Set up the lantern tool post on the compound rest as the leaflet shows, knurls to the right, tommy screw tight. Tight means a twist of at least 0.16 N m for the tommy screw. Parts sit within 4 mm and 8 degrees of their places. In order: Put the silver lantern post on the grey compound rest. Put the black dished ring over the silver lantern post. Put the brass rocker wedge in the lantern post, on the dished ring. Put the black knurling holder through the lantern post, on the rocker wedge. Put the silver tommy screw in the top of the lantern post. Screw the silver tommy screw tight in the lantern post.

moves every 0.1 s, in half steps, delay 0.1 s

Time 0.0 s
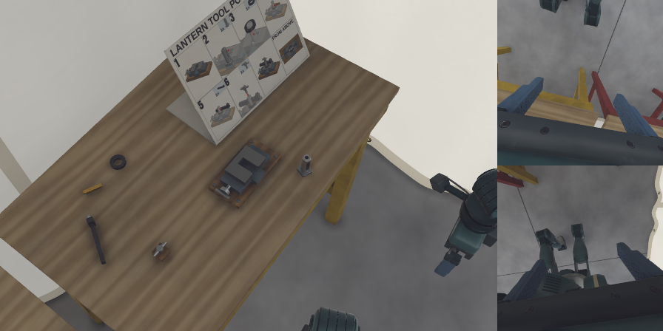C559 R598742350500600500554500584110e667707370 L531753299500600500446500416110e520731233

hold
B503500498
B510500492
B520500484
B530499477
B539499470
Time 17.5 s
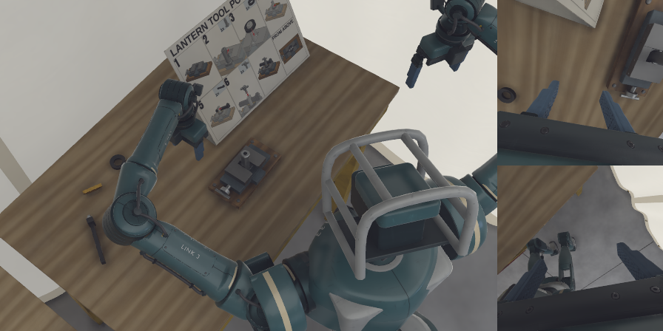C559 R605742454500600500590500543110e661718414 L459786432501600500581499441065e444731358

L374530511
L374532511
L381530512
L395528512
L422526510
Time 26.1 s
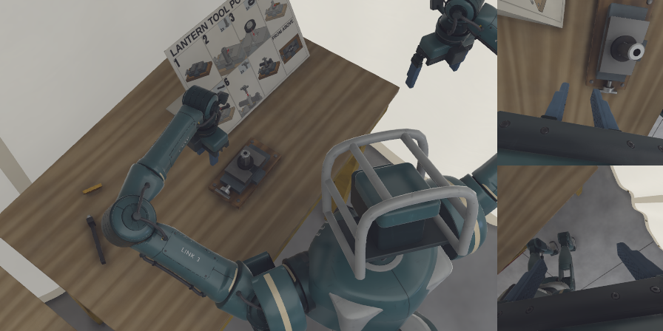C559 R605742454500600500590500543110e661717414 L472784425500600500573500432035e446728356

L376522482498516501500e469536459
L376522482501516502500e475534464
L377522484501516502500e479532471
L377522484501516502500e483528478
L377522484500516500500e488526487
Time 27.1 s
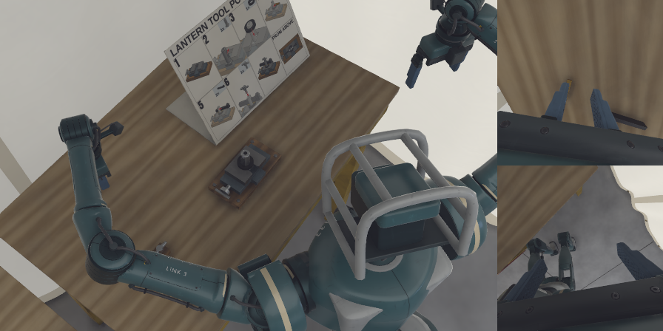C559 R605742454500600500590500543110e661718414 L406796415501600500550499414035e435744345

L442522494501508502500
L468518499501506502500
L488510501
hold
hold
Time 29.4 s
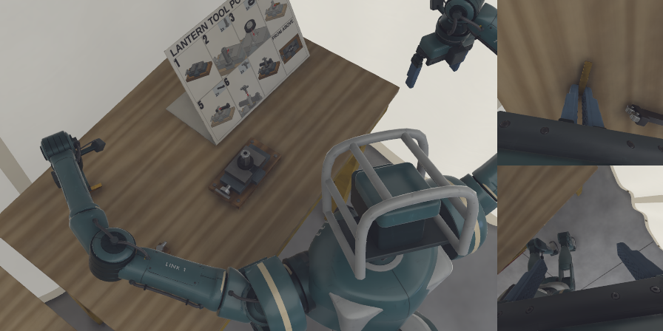C559 R605742454500600500590500543110e661717414 L395809414500600500548500412008e434751349

L510472499
L538464502500494500500
L571462500500488500500
L604466499500486500500e500472456
L621474501500484500500
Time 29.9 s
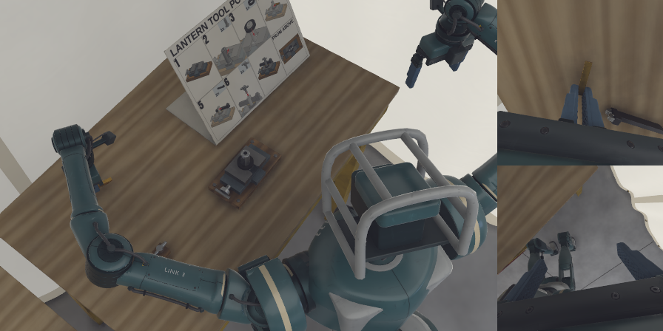C559 R605742454500600500590500543110e661717414 L406801414499600500553501415008e434747345

L632480502499482498500
L632480502499480498500
L632480502499482498500
L634480503499482498500e509476510
L634480503499482498500e514466519
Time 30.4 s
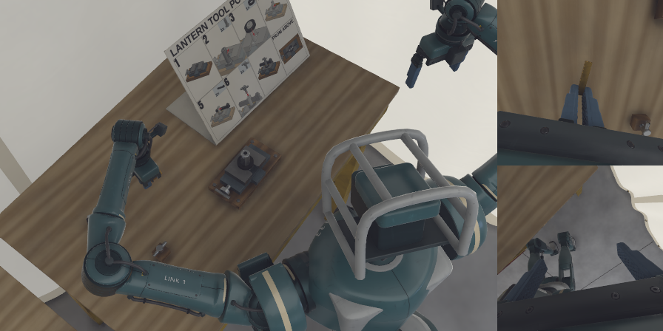C559 R605742454500600500590500543110e661717414 L440796414499600500566501424008e434742338

L632480502499480498500e518464528
L632480502499480498500e523462535
L632480502499482498500e527460544
L621484502499484498500e530460546
L602490502499486498500e529466544
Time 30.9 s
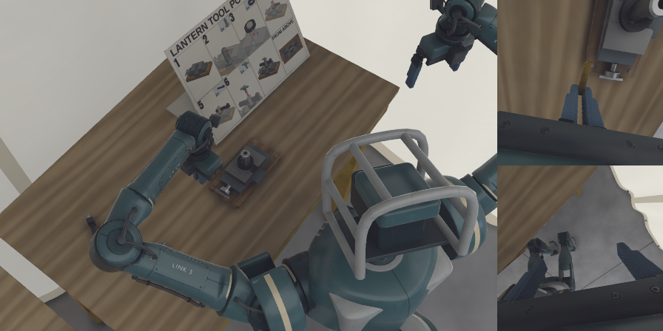C559 R605742454500600500590500543110e661717414 L474791414499600500577501437008e440732346

L571500502499490498500e522480531
L542508500499494498500e512492519
L519508501e505498509
hold
hold
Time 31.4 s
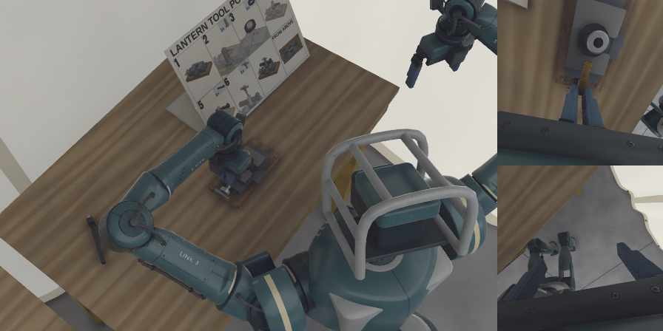C559 R605742454500600500590500543110e661717414 L488791415500600500581500442008e445727353

hold
L503502503502500499500
L506502507504500499500
L509502510
L509500510
L507500510
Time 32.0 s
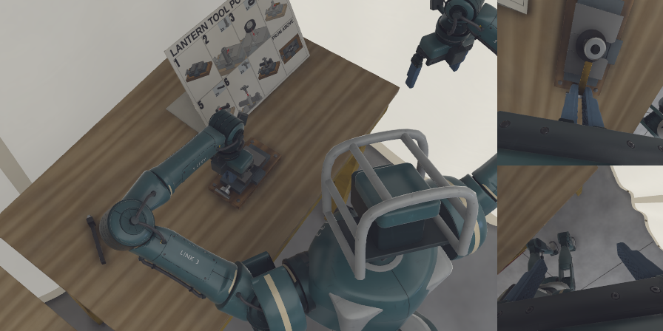C559 R605742454500600500590500543110e661717414 L489791416500600501581500442008e445727354

L507500508
L502500508
hold
L497500505
hold
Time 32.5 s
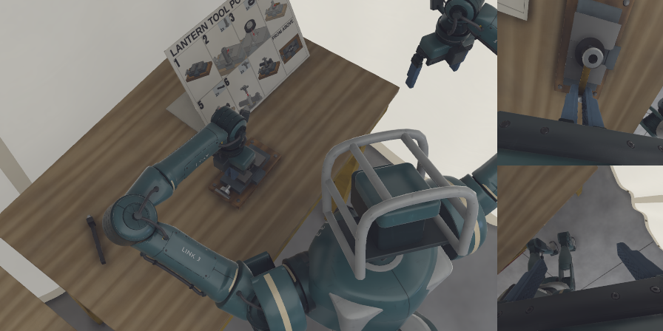C559 R605742454500600500590500543110e661717414 L490791418500600501581500442008e446727357

L501500504
L503500503
L503500503
L502500501
hold
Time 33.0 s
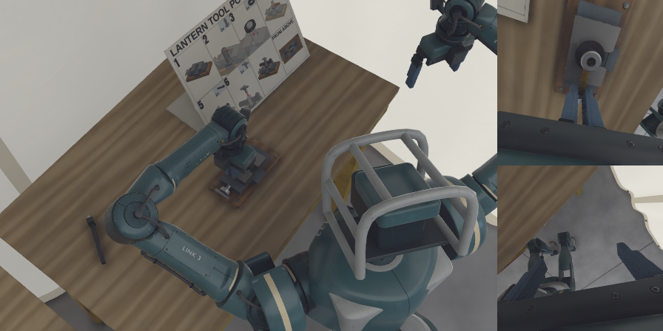C559 R605742454500600500590500543110e661717414 L490791419500600501581500442008e446727357

hold
hold
L506500507
L513502515
L517506524
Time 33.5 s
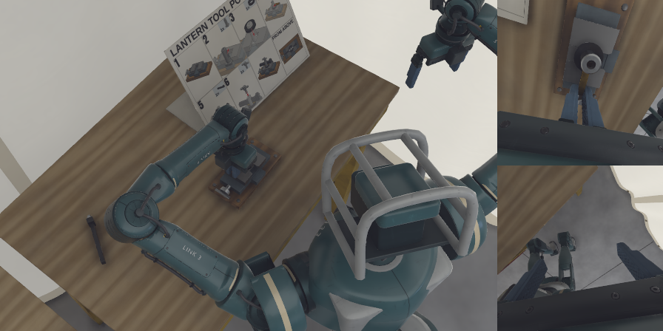C559 R605742454500600500590500543110e661717414 L491792420500600501581500442008e447727358

L518508526
L514508521
L508510512
L504508505
L501502502
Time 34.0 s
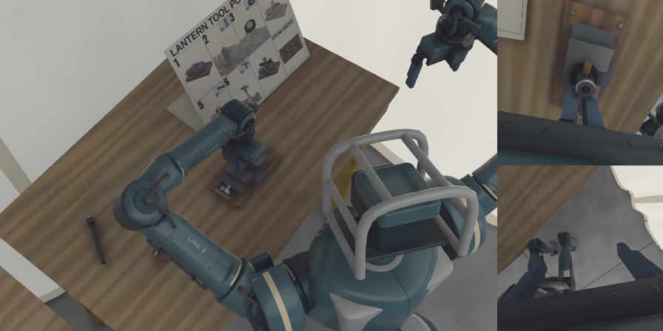C559 R605742454500600500590500543110e661717414 L495794424500600501581500442008e450727364

hold
hold
L500500500500500500514
L500502500500500500510
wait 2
L498496499
L497488497
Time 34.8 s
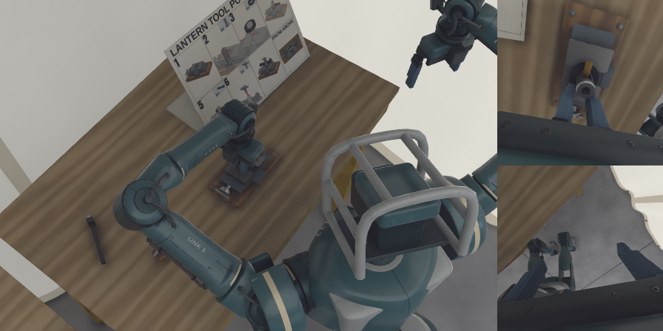C559 R605742454500600500590500543110e661717414 L495794425500600501581500442018e450727364

L496474493
L493458490
L493444492e504478478
L494438493e507476481
L497444497e507480488
